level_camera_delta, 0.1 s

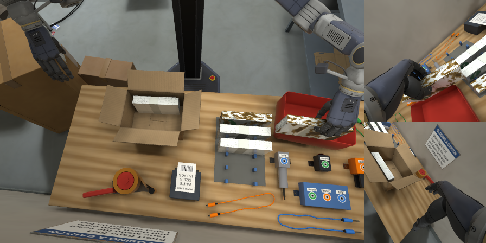R -455 600 434, 0 100 0, 37 0 -93, 96, tips 15 -12 123, 21 106 124, 4 106 125, -13 107 122, -28 104 102. L 421 663 214, 0 100 0, 19 0 98, 25, tips 15 -28 124, 21 -68 125, 4 -68 125, -13 -68 121, -28 -65 109. Base. Camera 926, -5 94 32, 100 5 0

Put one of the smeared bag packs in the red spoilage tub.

R500500500500500500500 L545507519500503500486t500485496i500509498m500504499r500502500l500500500
